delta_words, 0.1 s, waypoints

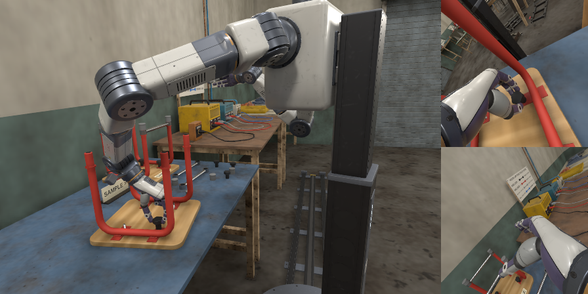R -44 11 1341, -96 25 11, 9 -11 99, 96, tips 15 -12 123, 21 106 124, 4 106 125, -13 107 122, -28 104 102. L -216 421 765, 0 100 1, -100 0 5, 24, tips 15 -26 124, 24 -66 125, 6 -64 126, -10 -40 60, -21 -40 54. Base. Camera 1201, -1 25 97, 100 4 0

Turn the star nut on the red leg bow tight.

R right 0 L left 1 cw 38 close 15t500483496i499509498m500509497r500499498l500499497 B500500500
